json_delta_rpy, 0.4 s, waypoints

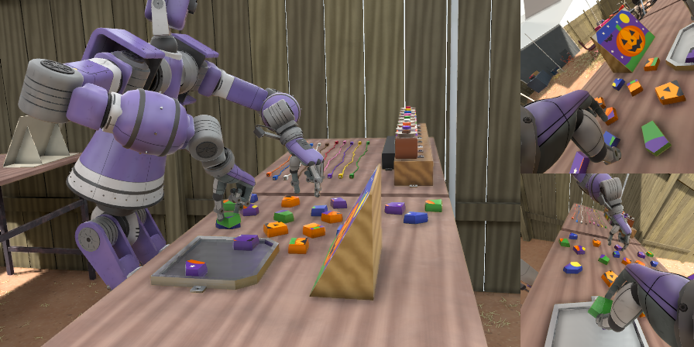R 301 -237 929, -22 12 -97, 49 87 0, 18, tips 16 24 124, 15 68 125, 7 45 63, -11 43 56. L 422 48 912, 0 0 -100, -86 52 0, 36, tips 15 -12 125, 15 -82 126, 6 -44 74, -10 -40 66. Base. Camera 696 -1352 1252, -27 94 -20, 96 26 -6

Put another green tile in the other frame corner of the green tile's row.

{"right": {"position": {"x": -50.8, "y": -129.0, "z": -2.8}, "rotation": {"roll": 0.3, "pitch": 0.2, "yaw": 30.0}, "grip": 0.02, "thumb": {"thumb_x": 1.2, "thumb_y": 12.1, "thumb_z": -2.4}, "index": {"index_x": 1.6, "index_y": -11.9, "index_z": -2.9}, "middle": {"middle_x": 0.0, "middle_y": 0.0, "middle_z": -0.1}, "ring": {"ring_x": 0.0, "ring_y": 0.1, "ring_z": 0.0}}, "left": {"position": {"x": -41.2, "y": -30.1, "z": -13.6}, "rotation": {"roll": -0.2, "pitch": 0.4, "yaw": -3.2}, "grip": 0.38, "thumb": {"thumb_x": 0.1, "thumb_y": 0.0, "thumb_z": 0.0}, "index": {"index_x": 0.0, "index_y": -0.2, "index_z": 0.0}, "middle": {"middle_x": 0.0, "middle_y": 0.2, "middle_z": -0.4}, "ring": {"ring_x": 0.0, "ring_y": 0.0, "ring_z": -0.3}}, "base": {"forward": -0.1, "left": -0.1, "turn_left": 0.0}}
